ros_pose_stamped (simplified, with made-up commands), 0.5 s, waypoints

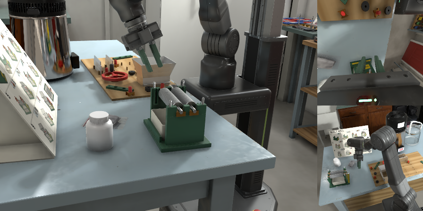R 435 241 968, -35 23 -91, -94 -7 34, 26. Base. Camera 823 1241 1256, -35 -86 -36, -93 37 3
pose: {position: {x: 0.4352, y: 0.2411, z: 0.9680}, orientation: {x: 0.700, y: -0.681, z: -0.211, w: 0.040}}
gripper: {position: 0.0255}
base: {forward: 0.0000, left: 0.0000, turn_left: 0.000}

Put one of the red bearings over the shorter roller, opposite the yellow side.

pose: {position: {x: 0.3681, y: 0.1422, z: 0.9290}, orientation: {x: 0.789, y: -0.614, z: -0.038, w: 0.008}}
gripper: {position: 0.0263}
base: {forward: 0.0001, left: 0.0000, turn_left: 0.000}
